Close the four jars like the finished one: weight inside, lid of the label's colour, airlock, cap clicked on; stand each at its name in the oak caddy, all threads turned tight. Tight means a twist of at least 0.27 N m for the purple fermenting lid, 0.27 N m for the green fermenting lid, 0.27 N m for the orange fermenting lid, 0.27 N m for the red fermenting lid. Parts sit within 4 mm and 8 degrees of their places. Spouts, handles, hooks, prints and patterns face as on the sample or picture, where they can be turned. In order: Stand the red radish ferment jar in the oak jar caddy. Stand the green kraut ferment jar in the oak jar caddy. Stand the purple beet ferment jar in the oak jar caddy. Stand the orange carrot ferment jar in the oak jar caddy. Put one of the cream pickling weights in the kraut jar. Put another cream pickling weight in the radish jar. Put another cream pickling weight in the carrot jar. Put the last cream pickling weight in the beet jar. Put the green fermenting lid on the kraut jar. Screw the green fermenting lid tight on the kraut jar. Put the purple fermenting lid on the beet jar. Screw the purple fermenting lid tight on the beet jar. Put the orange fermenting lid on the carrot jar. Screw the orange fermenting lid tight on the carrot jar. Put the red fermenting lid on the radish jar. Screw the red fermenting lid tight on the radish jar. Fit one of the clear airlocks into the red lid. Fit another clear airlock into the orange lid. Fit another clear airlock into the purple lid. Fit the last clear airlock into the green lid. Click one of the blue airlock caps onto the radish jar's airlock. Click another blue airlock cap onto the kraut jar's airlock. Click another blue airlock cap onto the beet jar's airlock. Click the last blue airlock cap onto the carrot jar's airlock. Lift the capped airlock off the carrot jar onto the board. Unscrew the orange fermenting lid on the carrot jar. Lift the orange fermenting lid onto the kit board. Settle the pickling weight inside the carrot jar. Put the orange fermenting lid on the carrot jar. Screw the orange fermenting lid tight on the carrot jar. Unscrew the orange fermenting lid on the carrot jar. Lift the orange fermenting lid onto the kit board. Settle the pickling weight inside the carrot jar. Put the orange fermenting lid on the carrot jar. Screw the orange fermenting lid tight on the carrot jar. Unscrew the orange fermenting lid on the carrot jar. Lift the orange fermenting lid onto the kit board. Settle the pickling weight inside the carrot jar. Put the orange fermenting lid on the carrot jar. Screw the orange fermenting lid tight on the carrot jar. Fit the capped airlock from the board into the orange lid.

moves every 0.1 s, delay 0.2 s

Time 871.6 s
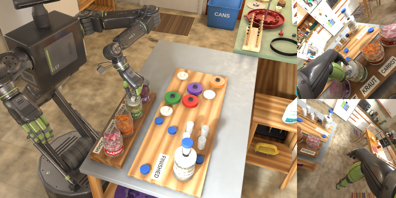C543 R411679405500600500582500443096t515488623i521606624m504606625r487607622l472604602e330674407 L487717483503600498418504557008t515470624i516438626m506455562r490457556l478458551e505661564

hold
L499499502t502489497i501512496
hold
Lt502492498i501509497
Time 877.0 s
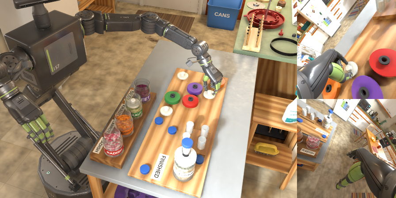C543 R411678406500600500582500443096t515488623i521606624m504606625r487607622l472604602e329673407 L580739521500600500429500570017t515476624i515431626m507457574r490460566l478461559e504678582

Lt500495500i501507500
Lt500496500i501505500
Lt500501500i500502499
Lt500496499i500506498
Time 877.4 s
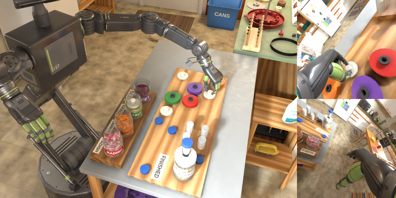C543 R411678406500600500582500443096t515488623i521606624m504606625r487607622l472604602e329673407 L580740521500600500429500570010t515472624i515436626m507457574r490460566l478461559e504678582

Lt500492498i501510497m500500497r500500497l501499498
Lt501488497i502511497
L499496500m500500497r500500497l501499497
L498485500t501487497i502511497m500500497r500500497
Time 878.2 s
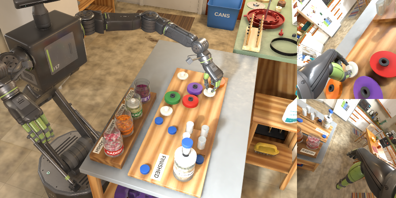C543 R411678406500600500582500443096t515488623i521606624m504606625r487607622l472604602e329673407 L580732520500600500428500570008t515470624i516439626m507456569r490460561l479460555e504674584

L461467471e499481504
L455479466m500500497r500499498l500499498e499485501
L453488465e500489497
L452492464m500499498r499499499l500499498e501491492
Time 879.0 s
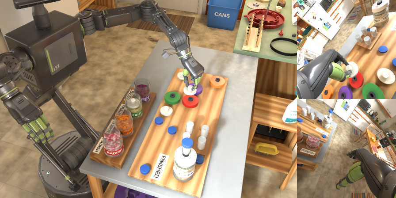C543 R411678405500600500582500443096t515488623i521606624m504606625r487607622l472604602e330674407 L548712496500600500429500570008t515470624i516439626m507455563r490458557l478458551e504663584

Re499499500 L452491463
L451492464
L451492464
L452492464
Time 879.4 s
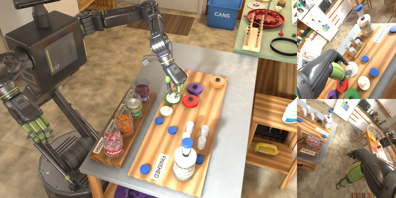C543 R411679405500600500582500443096t515488623i521606624m504606625r487607622l472604602e329674407 L528709479500600500429500570008t515470624i516439626m507455563r490457556l478458551e504659573

L453492465e494491458
L453492465e490488455
L452491464
L452492464
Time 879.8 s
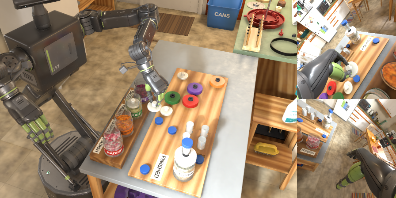C543 R411679405500600500582500443096t515488623i521606624m504606625r487607622l472604602e329673407 L507706463500600500429500570008t515470624i516439626m507455563r490457556l478458551e503655557

L453491465
L453492466e476491454
L455492467
L461494472
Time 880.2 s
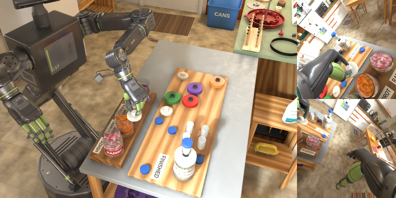C543 R411679405500600500582500443096t515488623i521606624m504606625r487607622l472604602e329673407 L484703445500600500429500570008t515470624i516439626m507455563r490457556l478458551e494651532

L470496479
L481501487t502489497
L489505493e493509488
L496506498e498512493
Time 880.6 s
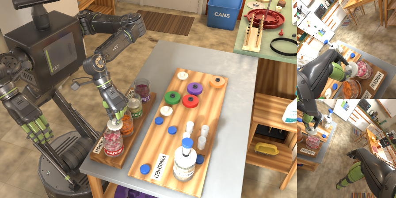C543 R411679405500600500582500443096t515488623i521606624m504606625r487607622l472604602e329673407 L469701433500600500429500570008t515470624i516439626m507455563r490457556l478458551e485650520

L499504501e500510496
L500503502e500507497
L499503502
L500501501
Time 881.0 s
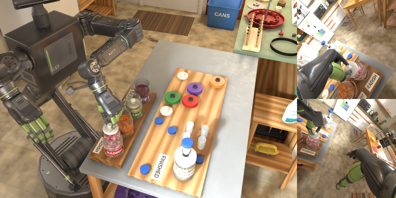C543 R411679405500600500582500443096t515488623i521606624m504606625r487607622l472604602e330673407 L468704432500600500429500570008t516470624i516439626m507455563r490457556l478458551e485654518

hold
hold
hold
hold
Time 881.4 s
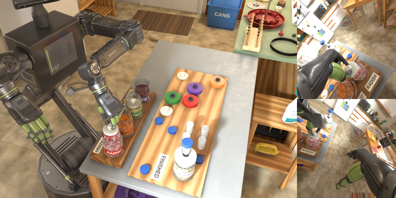C543 R411679405500600500582500443096t515488623i521606624m504606625r487607622l472604602e329673407 L468705432500600500429500570008t516470624i516439626m507455563r490457556l478458551e485655518

hold
L500499503
hold
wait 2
L501505500
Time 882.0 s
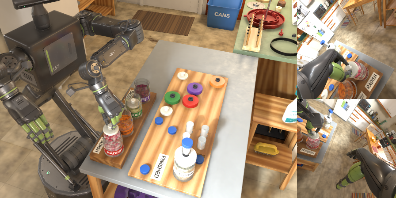C543 R411679405500600500582500443096t515488623i521606624m504606625r487607622l472604602e329673407 L468705432500600500429500570008t516470624i516439626m507455563r490457556l478458551e486655518

L502511499500500499500
L501517499
L500518501e502516499
L500515502499500500500e502519498
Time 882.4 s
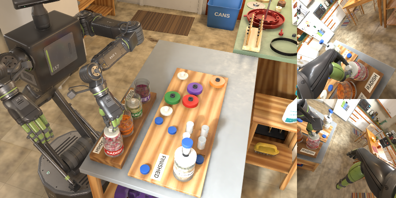C543 R411679405500600500582500443096t515488623i521606624m504606625r487607622l472604602e329673407 L468710431501600500429500570008t516470624i516439626m507455563r490457556l478458551e486657518

L501510502e501515498
L500508501
L499508501
L499508501
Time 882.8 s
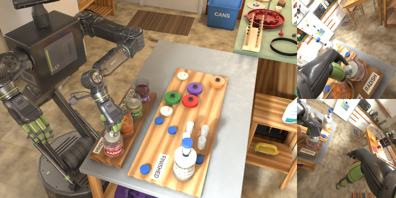C543 R411679405500600500582500443096t515488623i521606624m504606625r487607622l472604602e329673407 L469715431501600499429501570008t516470624i516439626m507455563r490457556l478458551e487663518

L500507502
L500504502
hold
hold
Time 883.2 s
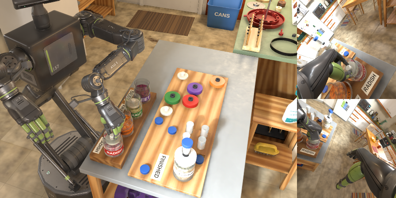C543 R411679405500600500582500443096t515488623i521606624m504606625r487607622l472604602e329673407 L468719431501600499429501570008t516470624i516439626m507455563r490457556l478458551e487666517

Lt500491498i501508498
L499497501t500497499i500503499
L500496501t500501500i500499500
L500495501t500503500i500497500
L500493502t500503500
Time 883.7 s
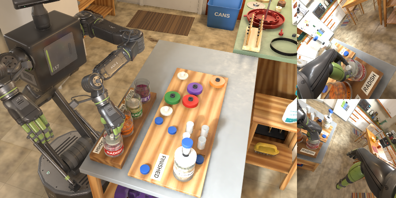C543 R411679405500600500582500443096t515488623i521606624m504606625r487607622l472604602e329673407 L468719431501600499429501570009t516471624i516438626m507455563r490457556l478458551e487666517

L500490502
L500483502t499500500i500498500m500501505r500500503l500502503
L501477503m500502507r500501504l500501503
L507478509500501500500i499499499m499501507r500502507l501502506
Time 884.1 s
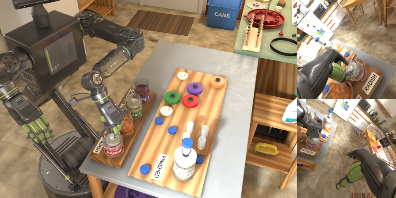C543 R411679405500600500582500443096t515488623i521606624m504606625r487607622l472604602e329673407 L468716431501600499429501570014t516474624i516435626m507455563r490457556l478458551e487664518

L514484517m499499504r500501504l500501504
L523492526500502500500m500499503r500499503l500500503e518495526
L529498532500503500500r500500502l500500502e522499534
L535501538500503500500m500500502r500501503e524502542
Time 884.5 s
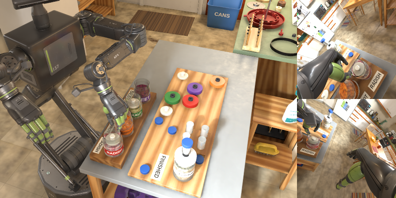C543 R411679405500600500582500443096t515488623i521606624m504606625r487607622l472604602e329673407 L473708436501600499429501571013t515473624i515433625m506456571r490459563l478460557e489661521

L538502542500504500500m500500502e523503548
L540502544501504500500l501500501
L540502544501503501500
L540502544500503501500
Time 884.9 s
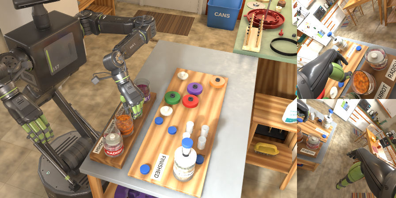C543 R411679405500600500582500443096t515488623i521606624m504606625r487607622l472604602e329673407 L488709452501600499433501574013t515473624i515433625m507456573r490460566l478460558e500661540

L540502544500504500500l500501501e508506554
L540502544500504500500e503502550
L540503543500503500500
L538510541500503500500
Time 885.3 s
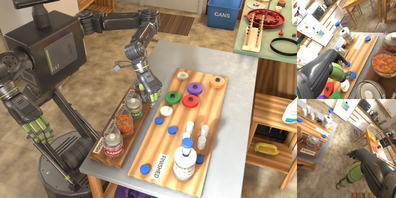C543 R411678405500600500582500443096t515488623i521606624m504606625r487607622l472604602e329673407 L505710471500600500437500578013t515473624i515433625m507456574r490460566l479461560e505664563

L534519538500503500500
L527532530500503500500
L519540521
L510535511
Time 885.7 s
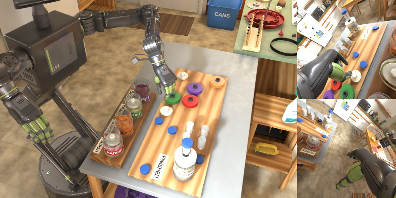C543 R411678405500600500582500443096t515488623i521606624m504606625r487607622l472604602e329673407 L521716488500600499441501581013t515473624i515433625m507456574r490460566l478461560e504668583

L503523504e499507503
Re500500500 L500512501
L499505501
L499502501
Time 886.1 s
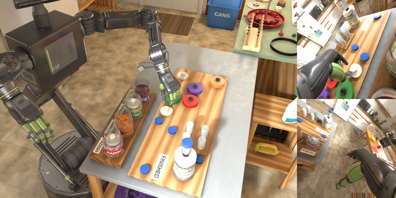C543 R411678405500600500582500443096t515488623i521606624m504606625r487607622l472604602e329673407 L525730492500600500442500581013t515473624i515433625m507456574r490460566l478461560e503674588

hold
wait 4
L499499500
hold
hold
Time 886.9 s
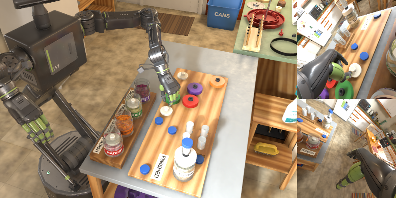C543 R411678405500600500582500443096t515488623i521606624m504606625r487607622l472604602e329673407 L525731492500600500442500581013t515473624i515433625m507456574r490460566l478461560e503675588

hold
L499505500t500503500i500497500
L498511499
L499514500
L500513501
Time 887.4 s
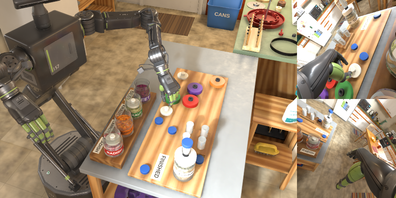C543 R411678405500600500582500443096t515488623i521606624m504606625r487607622l472604602e329673407 L525732491500600500442500581014t515474624i515433625m507456574r490460566l478461560e503675587

L500512501
L499510501
L499506501
hold
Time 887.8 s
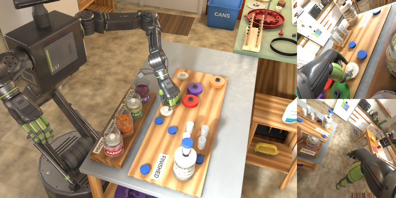C543 R411678405500600500582500443096t515488623i521606624m504606625r487607622l472604602e329673407 L525738491500600500442500581018t515476624i515431625m507456574r490460566l478461560e503678587

hold
hold
Lt500494500i501509500
hold
Li500504500
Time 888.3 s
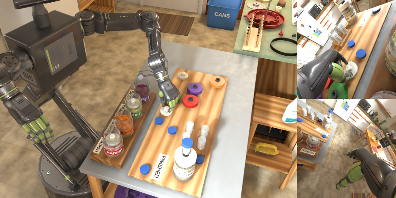C543 R411678405500600500582500443096t515488623i521606624m504606625r487607622l472604602e329673407 L524740491500600500442500581017t515476624i515431625m507456574r490460566l478461560e503679586

hold
Lt500496499i500504499l500500499
Lt500492498i501509498m500500497r500500498l501499498
Lt501490497i502512497r500500497l501499497
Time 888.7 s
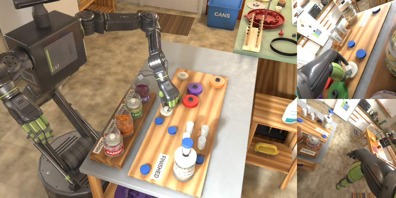C543 R411678405500600500582500443096t515488623i521606624m504606625r487607622l472604602e329673407 L524740491500600500442500581010t515471625i515436625m507456574r490460566l478461560e503679586

Lt501490497m500500497r500500497
L499491501t501489497i502511497m500500497r500500497l501500498
L499478501m500500497r500500497l500500498
L498463500m500500497r500500497l500500498e501482501
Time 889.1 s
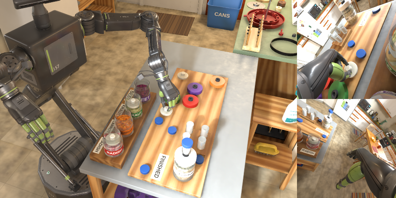C543 R411678405500600500582500443096t515488623i521606624m504606625r487607622l472604602e329673407 L524739491500600500442500581008t515470624i516439625m507456571r490460563l479460557e503678587

L494450497e502476498
L486444492m500500497r500499497l500499498e502476492
L476447485e503478484
Re501502500 L467456478m500500497r500499497l500499498e503478476
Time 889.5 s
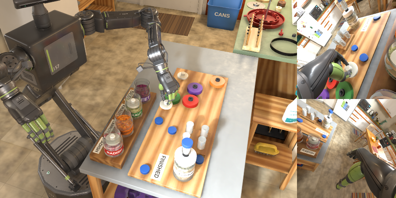C543 R411678405500600500582500443096t515488623i521606624m504606625r487607622l472604602e329673407 L523726490500600499442501581008t515470624i516439625m507456568r490460560l479460555e503672587

L459467473
L454477470m500499498r500499498l500499498
L452484468
L450490467
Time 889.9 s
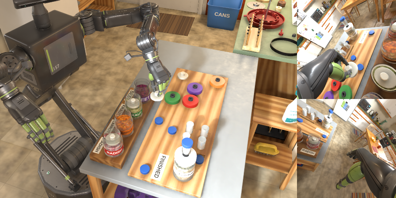C543 R411679405500600500582500443096t515488623i521606624m504606625r487607622l472604602e329673407 L510707481500600499442500581008t515470624i516439625m507456564r490459557l478459552e505663578

L451492467m500500499r499498500e494487451
L456493471
L463495477
L474499484
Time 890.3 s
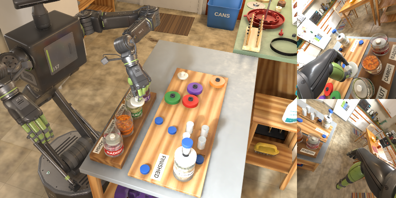C543 R411679405500600500582500443096t515488623i521606624m504606625r487607622l472604602e329673407 L487702465500600500442500581009t515470624i516439625m507455563r490457556l478458551e503657553

L484504491
L493506497
L498505500
L499504501
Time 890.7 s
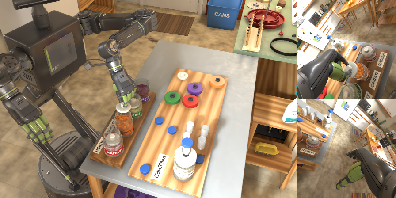C543 R411679405500600500582500443096t515488623i521606624m504606625r487607622l472604602e330674407 L477702458500600500442500581008t515470624i516439625m507455563r490457556l478458551e501657546

L499504501
hold
hold
hold
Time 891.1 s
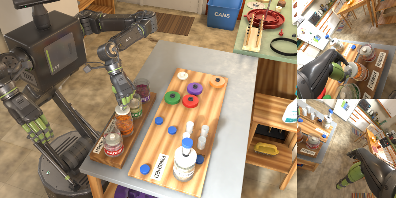C543 R411679405500600500582500443096t515488623i521606624m504606625r487607622l472604602e330674407 L477704458500600499442500581008t515470624i516439625m507455563r490457556l478458551e501658545

L500499502
hold
L500500502
Lt502489497
L500499502
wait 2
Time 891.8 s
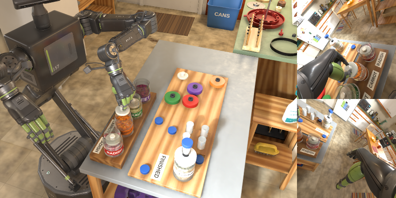C543 R411679405500600500582500443096t515488623i521606624m504606625r487607622l472604602e330674407 L477705458500600500442500581008t515470624i516439625m507455563r490457556l478458551e501658545

L500505500
L501512499499500499500
L500517500
L500517501
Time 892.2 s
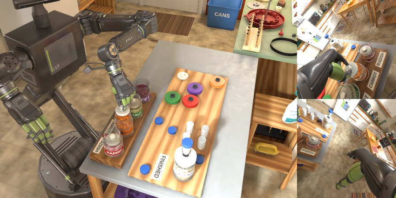C543 R411678405500600500582500443096t515488623i521606624m504606625r487607622l472604602e330674407 L477707457500600499442501581008t516470624i516439625m507455563r490457556l478458551e501660545

L499515501e500505498
L500511501
L500508502
L500508502
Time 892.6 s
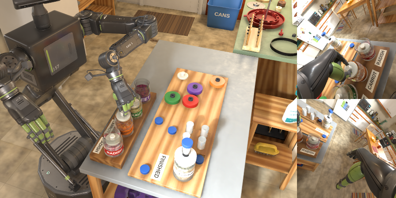C543 R411679405500600500582500443096t515488623i521606624m504606625r487607622l472604602e330673407 L477714457501600499442501581008t516470624i516439625m507455563r490457556l478458551e501663545

L499508501
L500507501
L500504501
hold
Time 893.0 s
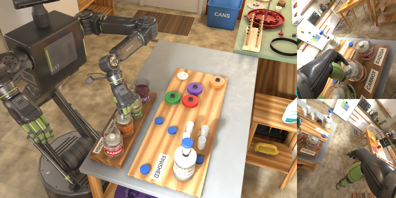C543 R411679405500600500582500443096t515488623i521606624m504606625r487607622l472604602e329673407 L477718457501600499442501581008t516470624i516439625m507455563r490457556l478458551e502665544

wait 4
L500498501
hold
hold
hold
L499498501t501494499i501506498
L499497501t501500500i500501500
L500496501t500502500i500498500
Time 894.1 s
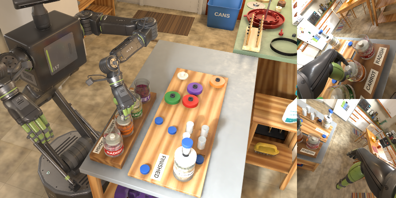C543 R411679405500600500582500443096t515488623i521606624m504606625r487607622l472604602e329673407 L477719457501600499442501581008t516470624i516439625m507455563r490457556l478458551e502666544

L500496502t500502500i500497500
L500494502
L500490501t500499500
L500482502t499500500i499498500m500501505r500500503l500501501
